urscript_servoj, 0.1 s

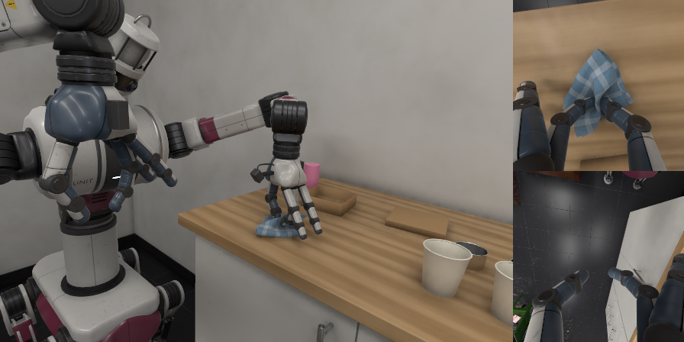R joints 154 32 78 77 -63 -104 -57, 661 -200 164, 0 0 -100, -22 98 0, 29, tips 0 -24 145, 23 103 129, 0 23 146, -23 103 129. L joints 145 39 73 94 -70 -89 41, 651 202 27, 0 0 -100, -98 18 0, 1, tips 0 10 146, 23 -92 138, 0 -9 148, -23 -93 137. Torso joints 62. Camera 1054 -347 315, -64 72 -25, 74 67 5
servoj([2.6820, 0.5587, 1.3690, 1.3404, -1.0939, -1.8109, -1.0022]) # right
rq_move(196) # right
set_thumb([0.000, -0.024, 0.145]) # right
set_index([0.023, 0.103, 0.129]) # right
set_middle([0.000, 0.023, 0.146]) # right
set_ring([-0.023, 0.103, 0.129]) # right
servoj([2.5333, 0.6747, 1.2723, 1.6351, -1.2143, -1.5542, 0.7238]) # left
rq_move(253) # left
set_thumb([0.000, 0.010, 0.146]) # left
set_index([0.023, -0.092, 0.138]) # left
set_middle([0.000, -0.009, 0.148]) # left
set_ring([-0.023, -0.093, 0.137]) # left
set_torso([0.062])

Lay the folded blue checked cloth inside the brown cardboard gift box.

servoj([2.6811, 0.5582, 1.3688, 1.3395, -1.0941, -1.8107, -1.0026]) # right
rq_move(195) # right
set_thumb([0.000, -0.025, 0.145]) # right
set_index([0.023, 0.102, 0.130]) # right
set_middle([0.000, 0.023, 0.147]) # right
set_ring([-0.023, 0.102, 0.129]) # right
servoj([2.5602, 0.6660, 1.2778, 1.6122, -1.1903, -1.5817, 0.7120]) # left
rq_move(255) # left
set_thumb([0.000, 0.001, 0.142]) # left
set_index([0.023, -0.089, 0.140]) # left
set_middle([0.000, 0.004, 0.142]) # left
set_ring([-0.023, -0.089, 0.140]) # left
